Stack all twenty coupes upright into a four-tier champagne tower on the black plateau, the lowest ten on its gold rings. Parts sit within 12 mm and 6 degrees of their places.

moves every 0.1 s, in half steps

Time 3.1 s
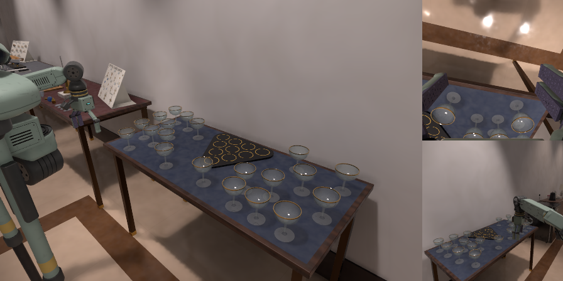C526 R369611519500600500415500552120e289571482

hold
B503501499
B510504496
B520508493
B530511489
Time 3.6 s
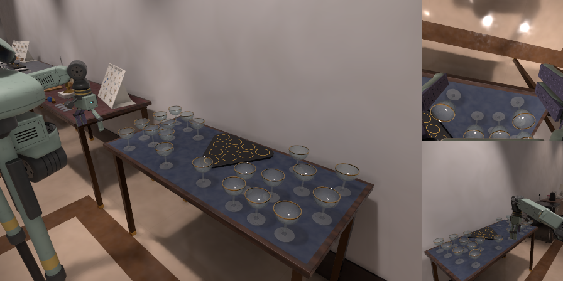C526 R372611524500600500416500554120e291571487

B540515486
B547518483
B554520480
B558521479
B561522478
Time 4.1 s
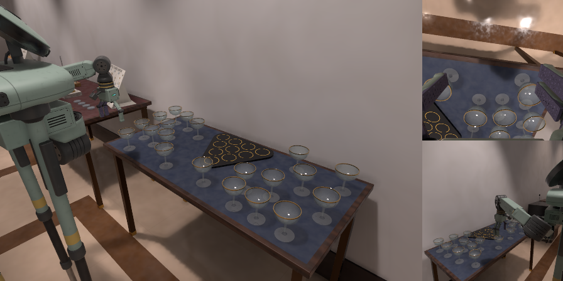C526 R388611551500600500420500559120e303571518

B560522478
B561522478
B560522478
B554520480
B549518482
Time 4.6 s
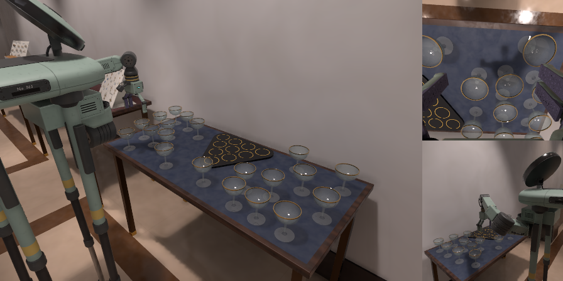C526 R406611577500600500424500565120e321571553

B542515485
B534512488
B524509491
B514506494
hold
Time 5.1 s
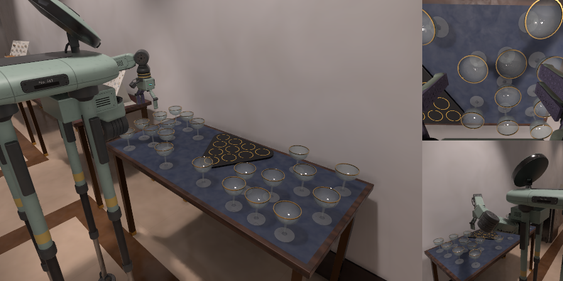C526 R418611591500600500427500568120e332571571

hold
R494506509500496500486 B500500500
R487516526500492500500
R478528540500486500500
R471534551500482500500
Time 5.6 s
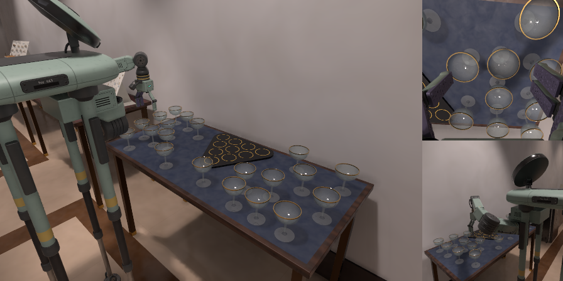C526 R414615597500600499422500563106e330573571

R468538561500478500500e485518493
R461546572502474500500
R459548573502474500500
R459548571502474500500
R461548572502474500500
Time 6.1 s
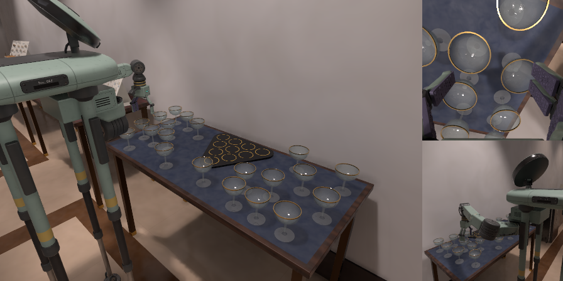C526 R403628617500600499409500542106e327580570

R464550570502474500500
R467546563502478500500
R471540553502482500500
R480530537502486500500
R487520524502490500500
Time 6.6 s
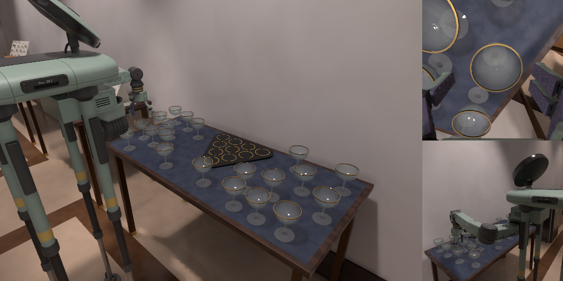C526 R395639631500600499403500526106e327586572

R493508513
hold
hold
R500520500
R498542500
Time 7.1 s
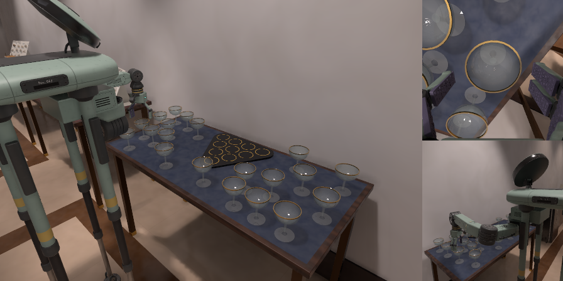C526 R395643632500600500403500525106e327587573

R498552500
R498552500
R500542500
R500530500502500500473
R500516500
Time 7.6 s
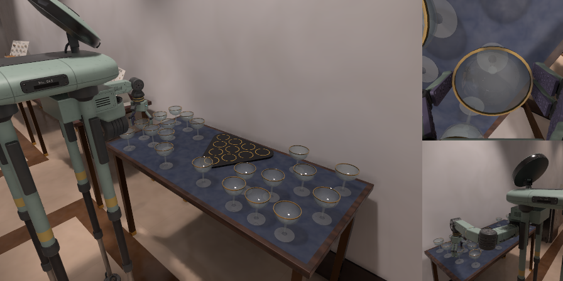C526 R394653632500600500403500525105e326593573

R500508500
hold
hold
hold
R500496500
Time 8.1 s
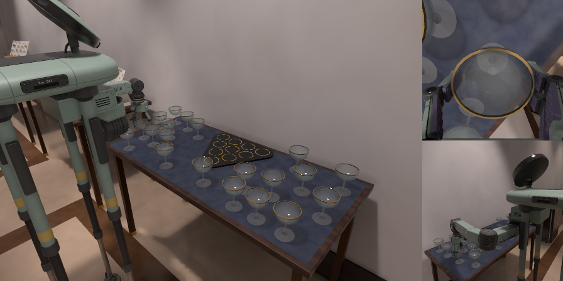C526 R394654632500600501403500525087e326594573

R500482500
R502464498
R511442498
R519420496
R524406493498502500500
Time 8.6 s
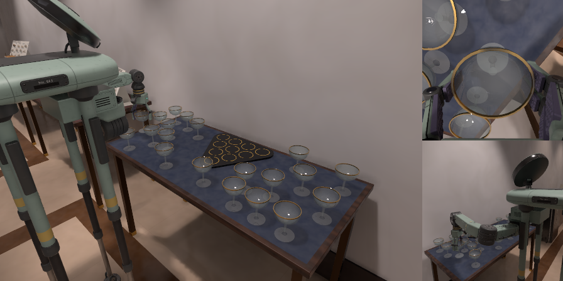C526 R397639631500600501403500525087e327588573

R526404491e523446507
R536412491500502500500
R549424487500504500500
R569448481500506500500
R586470476500506500500
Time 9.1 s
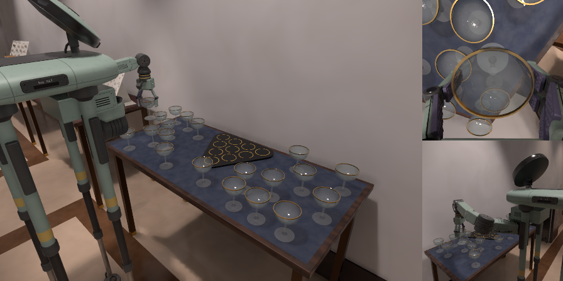C526 R411620627500600500404500528087e335576577

R597486472500506500500
R600496471500506500500
R604500470500506498500
R605500472500506498500e572484537
R602500471500508500500e575482533
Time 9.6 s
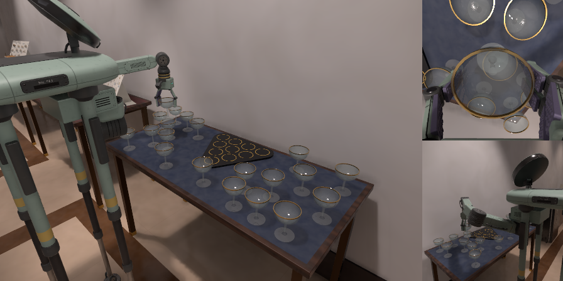C526 R440619620499600500406499534087e353571588

R604500472500508500500e581488532
R604500472500506498500e582492529
R602500471500506498500e585492525
R604498472500506498500
R602500471500506498500e591514524
